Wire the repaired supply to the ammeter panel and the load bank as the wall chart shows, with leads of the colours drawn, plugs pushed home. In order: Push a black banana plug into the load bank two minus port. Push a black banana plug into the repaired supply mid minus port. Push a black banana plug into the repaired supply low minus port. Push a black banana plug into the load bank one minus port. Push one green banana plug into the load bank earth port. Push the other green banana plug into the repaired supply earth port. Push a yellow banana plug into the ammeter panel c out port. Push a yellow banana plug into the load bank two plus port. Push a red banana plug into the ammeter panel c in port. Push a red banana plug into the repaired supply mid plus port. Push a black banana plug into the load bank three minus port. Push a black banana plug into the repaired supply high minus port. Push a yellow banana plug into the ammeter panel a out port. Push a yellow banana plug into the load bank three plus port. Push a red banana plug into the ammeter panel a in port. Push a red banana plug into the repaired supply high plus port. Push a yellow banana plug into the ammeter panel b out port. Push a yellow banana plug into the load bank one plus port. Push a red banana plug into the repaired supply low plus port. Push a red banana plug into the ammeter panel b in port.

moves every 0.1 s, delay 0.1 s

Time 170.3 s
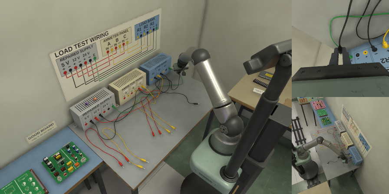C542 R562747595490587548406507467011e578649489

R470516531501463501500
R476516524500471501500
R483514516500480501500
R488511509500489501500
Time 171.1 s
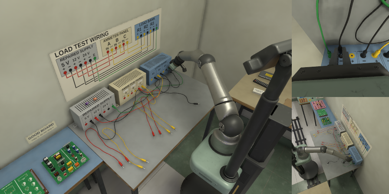C542 R549755607468587538432507427011e589667505

R499500501
R497500503500499500500
R495500505
R495500505
hold
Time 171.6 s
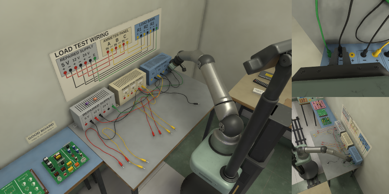C542 R548755608467587538433507426011e588668505

hold
hold
R496500503
R493500506
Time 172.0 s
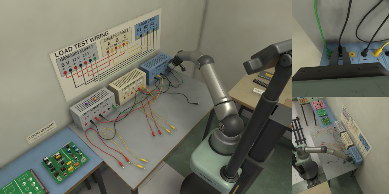C542 R547755609467587538433507426011e587670506

R492500508
R492500507
R492500507
R492500508
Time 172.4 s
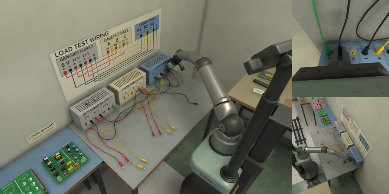C542 R545755611468587537433507426011e585674507

R496500504
R498500502
hold
hold
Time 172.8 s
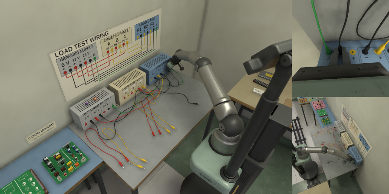C542 R545755611468587538433507426011e586673507

R500500500500500500500
hold
hold
hold
R500500500500500500516
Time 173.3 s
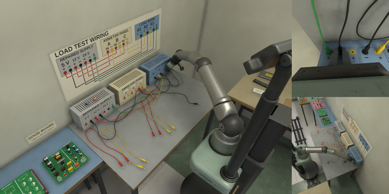C542 R545755611468587538433507426011e585673507

hold
hold
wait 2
R501497499
R503493496501500501500
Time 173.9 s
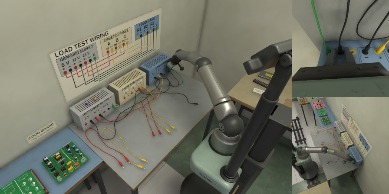C542 R545755611468587538433507426027e585673507

R507487490501502501500
R511481483500504501500
R514480473500511500500
R519481464499520500500
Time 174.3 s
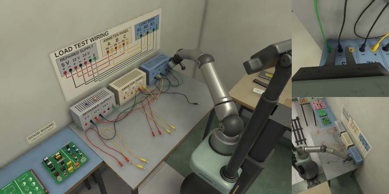C542 R549748605469586540429507430027e587658500

R521484457499530500500
R525489455499538500500
R524493452499541501500
R525496451499542501500
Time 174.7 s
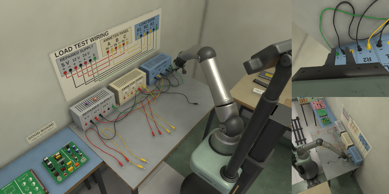C542 R557743589487586548407506464027e578644485

R525499451500543500500
R524501450500543500500
R523502448500543500500e443519456
R523504448501543500500e447526460
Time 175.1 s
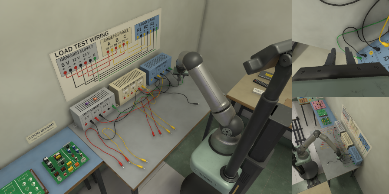C542 R569742567516587547404503527027e556641464

R521507448501543500500e454530467
R521509448501543500500
R520511448501543500500
R518513449500543500500
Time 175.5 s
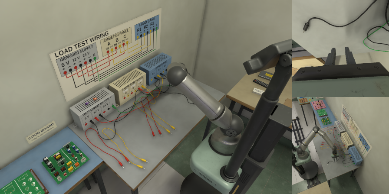C542 R579745544540587529439501580027e537652449

R516514457500540499500
R512514466500534499500
R507511476500525499500
R505507485500516500500
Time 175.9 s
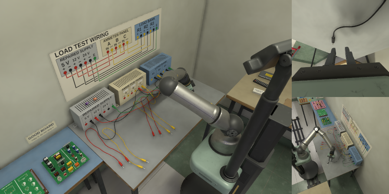C542 R587751524550587501499500600027e528665446

R502504493500508500500
R501501498
hold
hold
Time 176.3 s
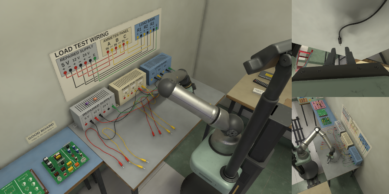C542 R588753521550587495509500600027e528666446

R502506500
R504513499
R506521499
R508527499
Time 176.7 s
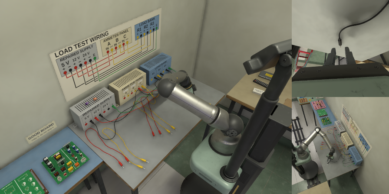C542 R589758521550587495509500600027e527668449

R507523499
R505515499
R502508500
hold
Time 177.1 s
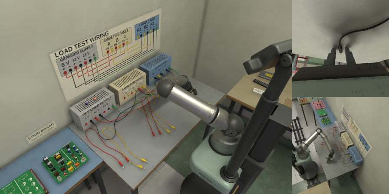C542 R592766520550587495509500600027e527672452

R500500500
hold
R500500500500500500474
hold
hold
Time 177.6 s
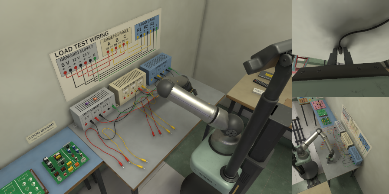C542 R592766520550587495509500600011e527672452

hold
R500499500
R499495500
R497489499500499500500
R490481496500495500500e498491482
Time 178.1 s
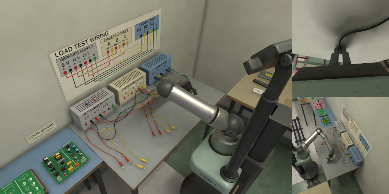C542 R591764520550587495509500600011e527671452

R480475493500491500500
R467473488500484500500
R456474485500477500500
R448478483500473499500
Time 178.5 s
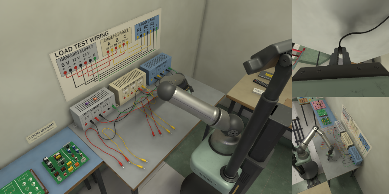C542 R577752515549587508484500599011e527661432

R444483483500471499500
R442487483500470500500
R442489483500469500500
R441492484500469500500
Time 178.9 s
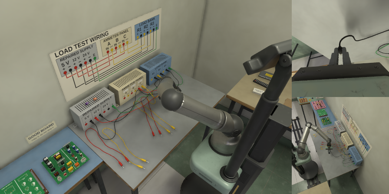C542 R555746508542586527447500585011e530655414

R439494484500470500500
R438495485499469500500e512491476
R438496485499469500500
R437498485500470501500
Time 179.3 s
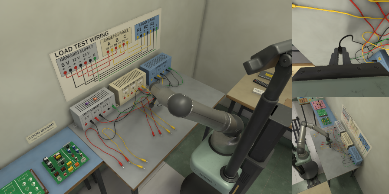C542 R525743500523587544411501545011e537650398

R436499485500470501500
R436501486500469501500
R436502487500469501500
R436503488500469500500
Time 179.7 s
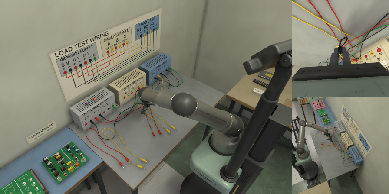C542 R500743493503587550400500506011e539647398

R436505490500469500500
R436507492499469501500
R436509494499470501500
R438511497500471501500
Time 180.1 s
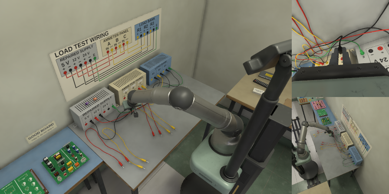C542 R467746488478587544411501454011e537647410

R442514500500473501500
R453515505499479501500
R464516509499486501500
R478513509500492501500
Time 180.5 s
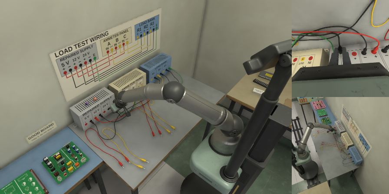C542 R447752488465587536429500430011e532652422

R489509507
R496505504
hold
hold
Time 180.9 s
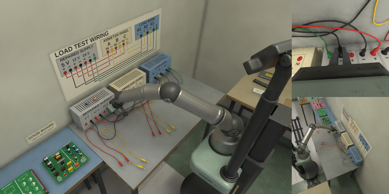C542 R443755491463586534432500426011e529657428

hold
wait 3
R499500501
R497500503499500499500
R495500505
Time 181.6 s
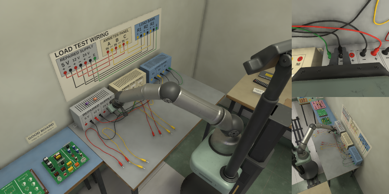C542 R442755491463587534432500426011e529658429

R495500505
hold
R499500501
hold
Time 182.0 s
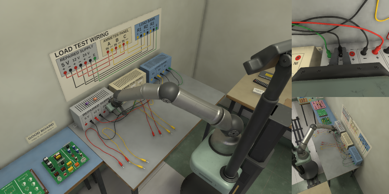C542 R441755492464587533432500426011e528659430

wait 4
R497500503
R494500506
R492500508
R492500507
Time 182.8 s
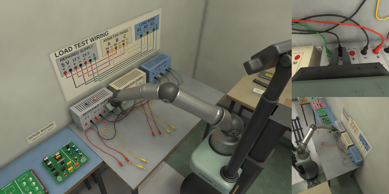C542 R440755493464587533432500426011e527660431

R492500507
R492500507
R496500504
R498500502
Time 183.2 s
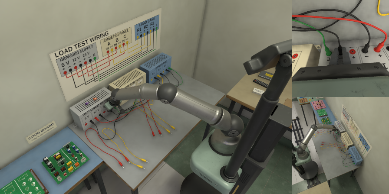C542 R438755495465588533432500427011e526662432

hold
R498500501
R498500501501500501500
hold
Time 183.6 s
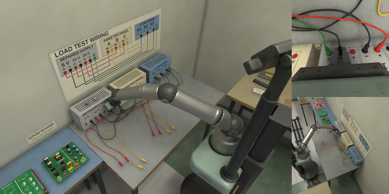C542 R438755495464587533432500426011e527662432

R500500500500500500500
hold
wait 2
R500500500500500500516
hold
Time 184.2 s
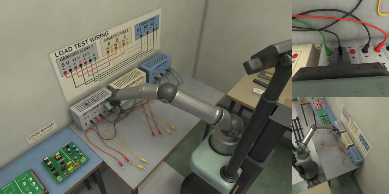C542 R438755495464587533432500426011e527662432

hold
hold
hold
R501498499
R503494498501500501500
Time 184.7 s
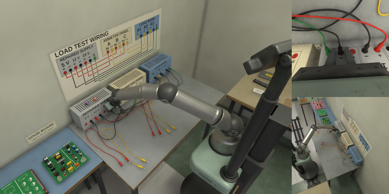C542 R438755495464587533432500426027e527661432

R508488495501499501500
R513484492500498500500
R521482489500492500500
R528482485500484500500
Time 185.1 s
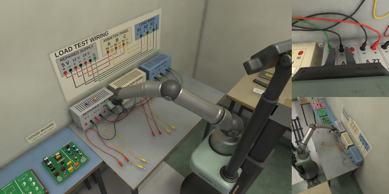C542 R444748491461587532437500422027e533652431

R533485484499476500500
R533489483499469500500
R533491483500466500500
R533493483500465500500e545482547
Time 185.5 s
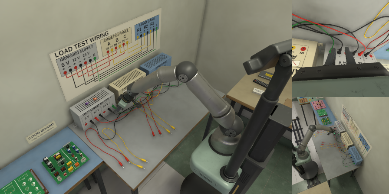C542 R459743484452587512475500403027e552636447

R533496484499464500500
R536497484499462500500
R540498483500460500500
R542500482499459500500
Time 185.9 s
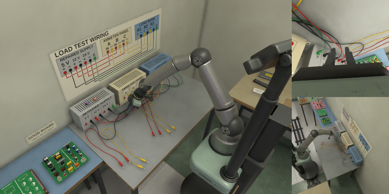C542 R476741477453587485532501405027e570633466

R543502483499458500500
R544503484499458500500
R545504483499458499500
R546506485499458499500
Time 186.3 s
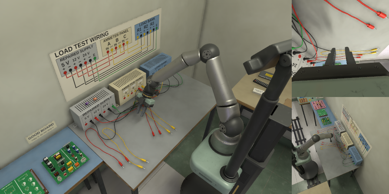C542 R493742470468587462577501436027e579635475

R546507486499458499500e507508512
R546509487499458499500e503507509
R546510487499457499500e501507508
R545512489499458499500
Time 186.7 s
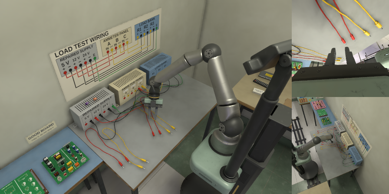C542 R513745464497587451600501496027e584637480

R542513491499459499500
R535513493500463499500
R527511495500469500500
R518508497500478500500
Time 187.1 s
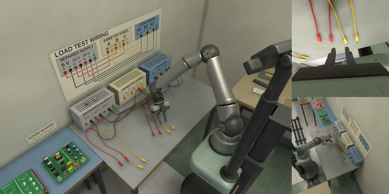C542 R531751460527587459583501556027e582640482

R510505498500487499500
R504503499500494499500
hold
hold
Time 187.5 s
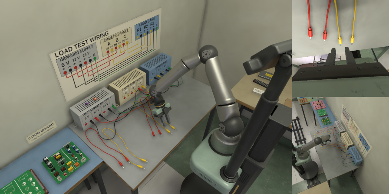C542 R534753460533587463575500566027e581641483

hold
R501505499
R502512497
R504522494500499500500
R506527493
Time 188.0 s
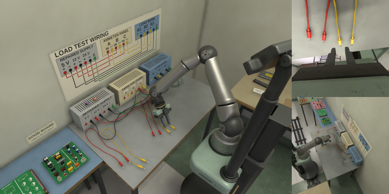C542 R535757459533587462575500566027e579643484

R505523494
R503516496
R501508498
hold
